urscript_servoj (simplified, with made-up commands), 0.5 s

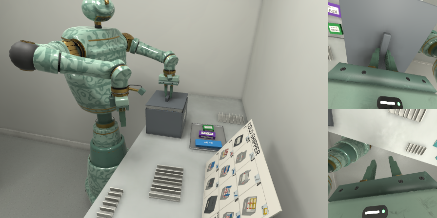R joints 117 65 -123 115 121 -90 32, 400 -330 1091, 0 0 -100, 66 -75 0, 36. L joints 71 23 -71 100 119 -130 40, 435 75 1069, 0 0 -100, -98 -20 0, 18. Torso joints 441. Base. Camera 848 -916 1498, -37 82 -44, 91 41 2
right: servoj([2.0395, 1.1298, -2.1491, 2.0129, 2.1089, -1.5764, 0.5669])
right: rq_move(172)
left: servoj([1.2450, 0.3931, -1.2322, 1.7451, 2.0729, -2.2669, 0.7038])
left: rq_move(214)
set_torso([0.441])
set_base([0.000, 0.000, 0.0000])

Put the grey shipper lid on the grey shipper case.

right: servoj([2.0412, 1.1300, -2.1489, 2.0135, 2.1104, -1.5780, 0.5677])
left: servoj([1.1801, 0.3856, -1.2063, 1.7350, 2.0093, -2.2682, 0.6780])
left: rq_move(233)
set_base([0.000, 0.000, 0.0003])
